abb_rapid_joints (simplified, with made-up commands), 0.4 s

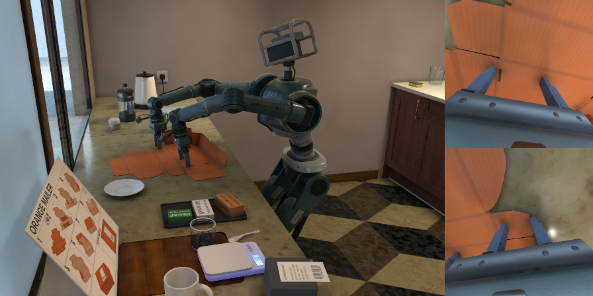R joints 93 17 -105 47 106 -80 18, 618 -162 15, -1 8 -100, 16 -98 -8, 46. L joints 107 10 -125 71 -55 71 -123, 516 64 16, -12 -2 -99, 17 -99 0, 90. Torso joints 374. Base. Camera 703 1747 692, -20 -92 -34, -98 21 0
T_ROB_R: MoveAbsJ [92.9,17.1,-105.0,46.5,106.4,-80.2,18.0], v10, fine, tool0;
T_ROB_R: g_MoveTo 45.7;
T_ROB_L: MoveAbsJ [106.9,10.4,-125.3,70.8,-54.8,71.2,-123.4], v10, fine, tool0;
T_ROB_L: g_MoveTo 90.0;
Set_torso [373.9];
Set_base [0.0,0.0,0.0];

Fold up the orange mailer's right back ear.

T_ROB_R: MoveAbsJ [94.2,16.1,-103.8,45.6,107.0,-82.4,18.2], v50, fine, tool0;
T_ROB_R: g_MoveTo 45.1;
T_ROB_L: MoveAbsJ [105.0,10.0,-125.8,69.7,-55.0,70.4,-124.3], v30, fine, tool0;
Set_torso [372.7];
